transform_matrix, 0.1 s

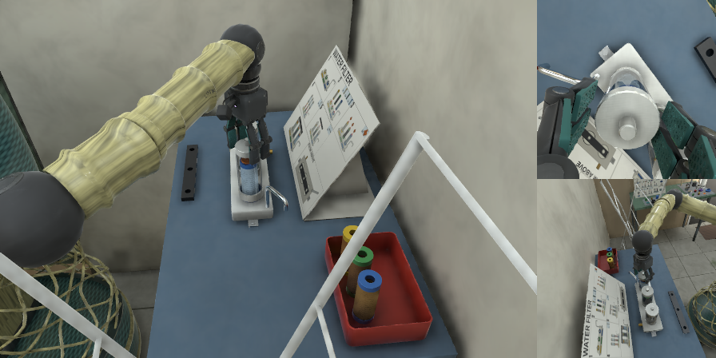R 736 64 179, 0 1 -100, -71 71 1, 70. Camera 870 -713 721, -9 77 -63, 100 9 -3
matrix: -0.707 -0.707 -0.003 0.736 -0.707 0.707 0.007 0.064 -0.003 0.008 -1.000 0.179; gripper: 0.070

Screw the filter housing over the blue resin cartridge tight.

matrix: -0.725 -0.688 -0.003 0.736 -0.688 0.725 0.008 0.064 -0.003 0.008 -1.000 0.179; gripper: 0.043
